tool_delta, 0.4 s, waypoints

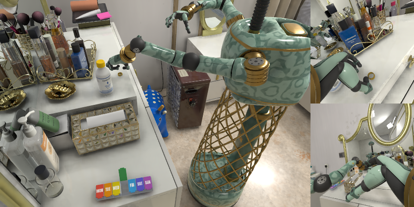R 101 406 910, -2 41 -91, -89 -42 -17, 81, tips 13 -10 103, 18 89 104, 3 90 105. L -167 547 802, 0 93 38, 100 0 2, 21, tips 14 -16 90, 14 -62 92, 5 -37 62. Camera 1614, -1 69 73, 100 1 0

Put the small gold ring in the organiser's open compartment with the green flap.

R500500500500500500500 L496498542499500501501t500500500i500500500m500500500
